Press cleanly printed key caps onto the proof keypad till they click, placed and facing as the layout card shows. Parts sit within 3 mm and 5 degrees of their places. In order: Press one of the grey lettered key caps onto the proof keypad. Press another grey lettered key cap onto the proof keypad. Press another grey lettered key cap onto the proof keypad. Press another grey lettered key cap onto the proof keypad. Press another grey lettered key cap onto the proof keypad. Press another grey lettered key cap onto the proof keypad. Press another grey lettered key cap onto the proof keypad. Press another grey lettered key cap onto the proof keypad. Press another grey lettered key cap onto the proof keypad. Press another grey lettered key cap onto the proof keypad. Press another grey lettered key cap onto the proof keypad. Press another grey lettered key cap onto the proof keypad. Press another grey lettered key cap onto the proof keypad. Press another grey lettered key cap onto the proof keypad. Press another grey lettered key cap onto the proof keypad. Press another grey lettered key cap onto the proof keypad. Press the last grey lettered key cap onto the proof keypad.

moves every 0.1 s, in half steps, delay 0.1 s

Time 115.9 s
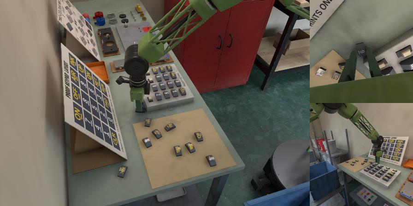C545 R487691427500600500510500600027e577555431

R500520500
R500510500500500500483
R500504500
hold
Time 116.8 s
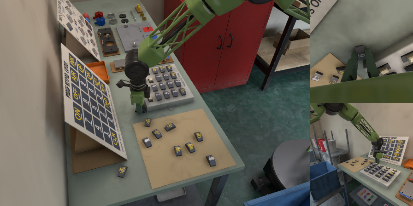C545 R487694427500600500510500600020e576558431

R500458500
R502440502500498502500
R501438508500492500500
R506450523500472500500
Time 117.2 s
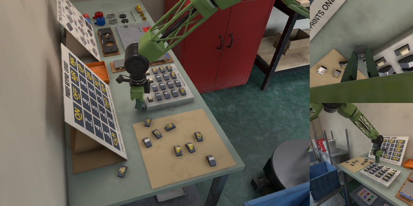C545 R487686427500600500509500600020e579552431

R509470535500452500500
R512486545500436500500
R513496551500428498500
R513502555500426498500
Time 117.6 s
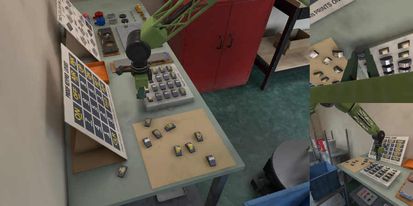C545 R489678434499600500476500597020e582546435

R513500555500426500500
R515498554500426500500
R515500554500426500500
R515500554500426500500
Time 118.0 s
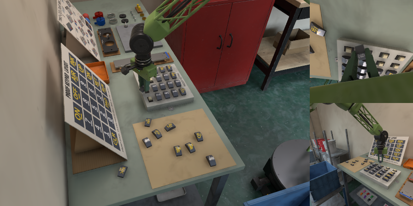C545 R492679446500600500428500569020e583544443

R513500553500426500500
R513502555500426500500
R515506554500424500500
R515508554502426500500
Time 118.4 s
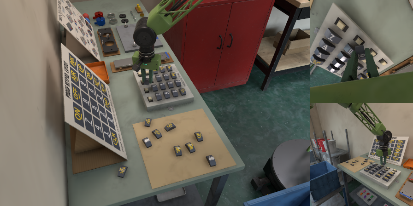C545 R495679458500600500402500520020e584543450

R512506543502440500500
R507506531500458500500
R504504516500476500500
hold
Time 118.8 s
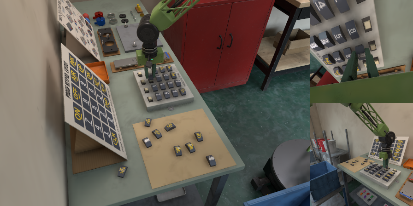C545 R497680468500600500403500475020e585542456

hold
hold
R500510500500502500500
R500520500
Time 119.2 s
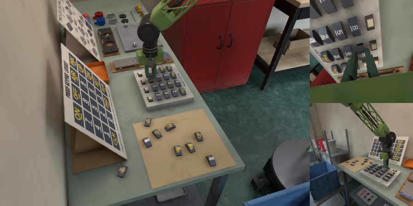C545 R498681468500600500404500471020e585543456

R500522500500502500500
R500518500
R500518500
R500520500
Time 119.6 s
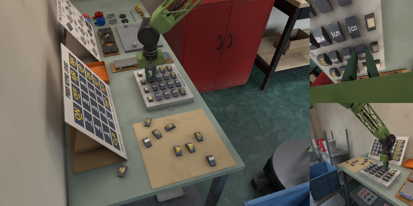C545 R498685468500600500404500472020e584545457

R500516500
R498516500
R498508500
R498498500
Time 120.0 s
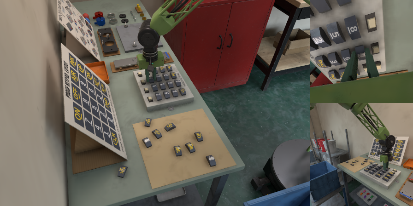C545 R498686468500600500404500472020e583546457

R500496500
hold
hold
R500500500
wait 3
R500500500500500500510
R500500500500500500506
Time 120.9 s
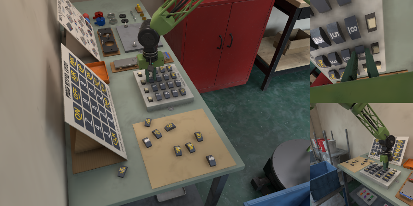C545 R498686468500600500404500472020e583546457

hold
hold
R503494494500504500500
R506480480500512500500
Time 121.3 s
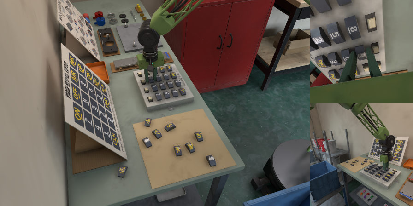C545 R498686468500600500404500472027e583546457

R512466457500522500500
R521466430500538500500
R527476408500552500500
R530486394500558500500
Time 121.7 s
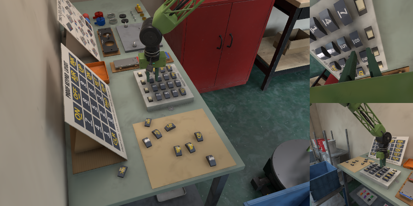C545 R501680459500600500401500490027e586540451

R534494393498560500500
R534500393498560500500
R532506393500560498500
R532518391500560498500
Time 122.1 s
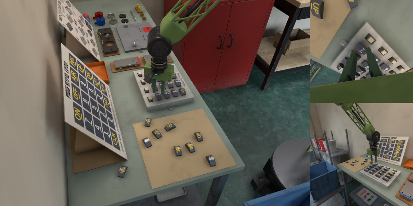C545 R508678436499600500406499534027e590533436

R532530393500560500500
R532536397498558500500
R529536408498550500500
R520528438500536500500
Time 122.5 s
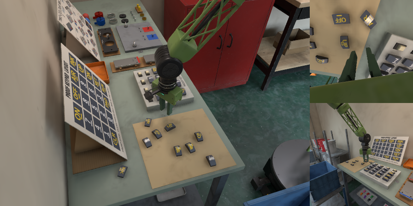C545 R515684412500600500430500572027e590534421

R512514463500522500500
R505506484
hold
hold
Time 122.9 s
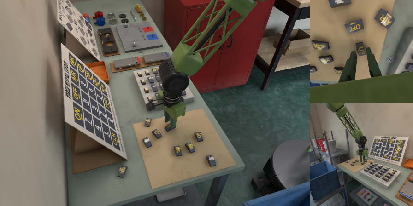C545 R518688403500600500445500584027e590535414

hold
R500508500
R500518500
R500522500
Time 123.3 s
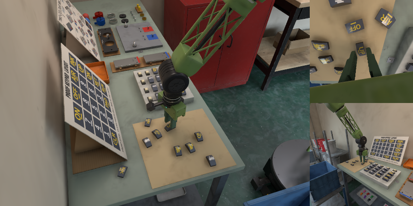C545 R518689403500600500445500583027e590536414

R500522500
R500516500
R500510500500502500484
hold
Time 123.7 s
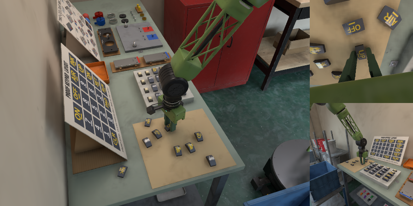C545 R518693403500600500445500583027e588539414

R500500500500500500500
R500500500
R500496502500498500500
R495478516500492500500
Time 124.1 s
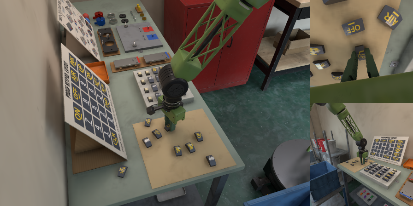C545 R518694403500600500445500584021e588539414

R489458535500484500500
R482442565500472500500
R473440590500458500500
R468450607500452500500
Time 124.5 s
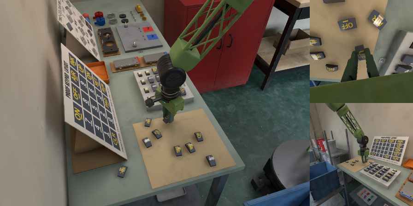C545 R515686411500600500435500576020e590534420

R465468611500450500500
R465486611500448500500
R465496613500448500500
R465502613502448500500
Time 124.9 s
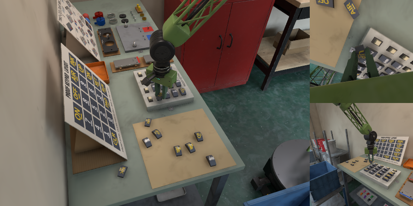C545 R508678434500600499411500546020e590533436

R465502611502448500500
R465500609500448500500
R465504611500450500500
R467510609500450502500
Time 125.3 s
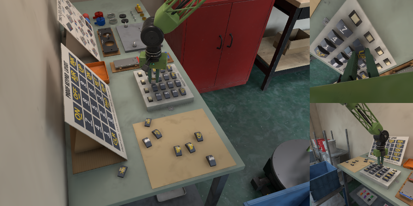C545 R501678459501600500400501508020e587539451

R468512599500454502500
R477512574502466502500
R486510547502478500500
R494502522
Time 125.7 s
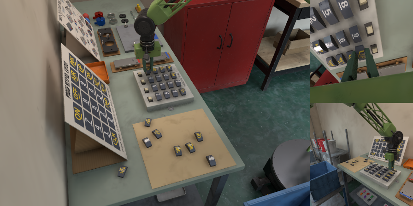C545 R494680480500600499403500476020e584546464

R497502506500498500500
hold
R500500498
hold
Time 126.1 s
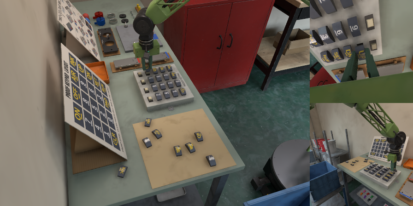C545 R493681483500600500404500471020e584547465

R500510500
R500520500
R500524500
R500520500
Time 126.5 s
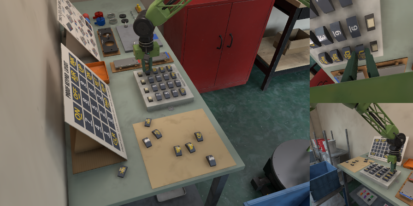C545 R493684483500600500404500471020e583549466

R500518500
R500518500
R500516500
R498516500
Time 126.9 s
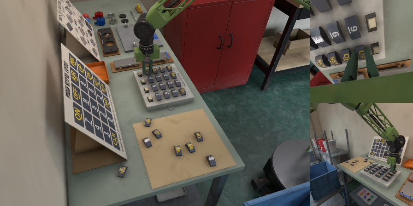C545 R493686483500600500404500472020e582551466

R498508500
R498498500
R498494500
hold
hold
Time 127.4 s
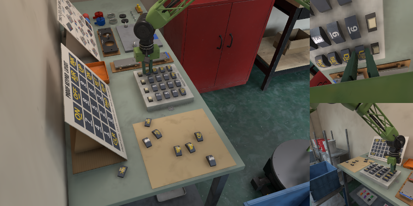C545 R493686483500600500404500471020e582550466

R500500500500500500500
hold
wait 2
R500500500500500500510
R500500500500500500506
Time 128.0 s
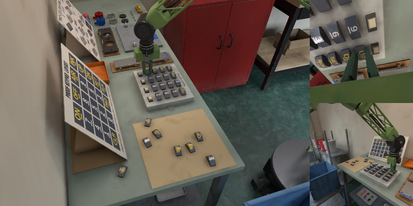C545 R493686483500600500404500471020e582550466

hold
hold
R500494500
R500478500
R503466494500502500500
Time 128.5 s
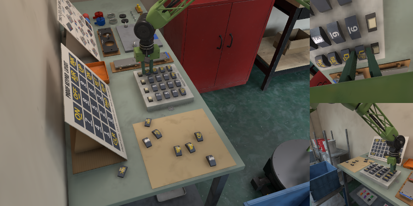C545 R493686483500600500404500471027e582550466

R510464479500510500500
R522474456500522500512
R541486428500536498500
R553494405500548500518
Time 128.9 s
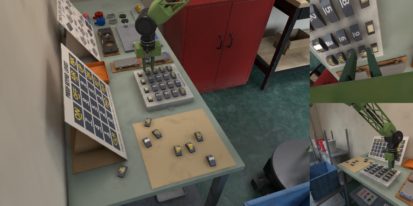C545 R496679478500600500402500480030e585544462

R561498391500554500500
R563498389498556500500
R563500389498556498500
R563500389500556498500
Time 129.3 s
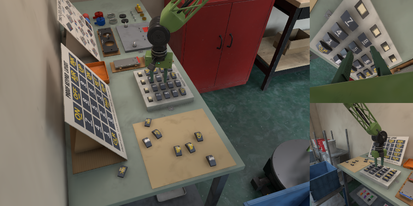C545 R508678455499600500402499519048e590533449

R563500389500556498500
R563500389498558500500
R563502389498558500500
R563504387500556498500
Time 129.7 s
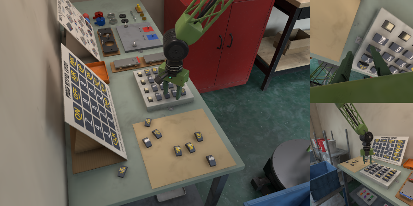C545 R522678431499600500419499558048e596526433

R563516389500556498500
R561526391500556500500
R558534395498554500500
R551534406498546500500
